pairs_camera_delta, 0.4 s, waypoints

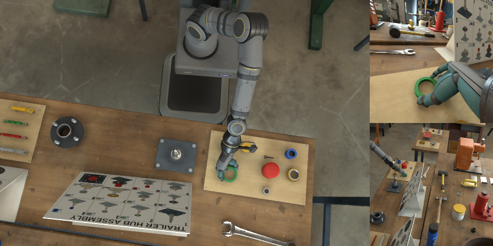R 165 190 1148, 35 62 70, -78 61 -14, 35, tips 13 5 105, 13 70 105, 5 37 55. Base. Camera 1172, 1 -23 -97

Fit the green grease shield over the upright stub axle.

position x=-36 y=-39 z=-103 rotation rx=-0.2 ry=+2.4 rz=+10.8 grip=-21 thumb thumb_x=+2 thumb_y=+21 thumb_z=-3 index index_x=+1 index_y=-21 index_z=-3 middle middle_x=+0 middle_y=+1 middle_z=-3 | base forward=+0 left=+0 turn_left=+0.0
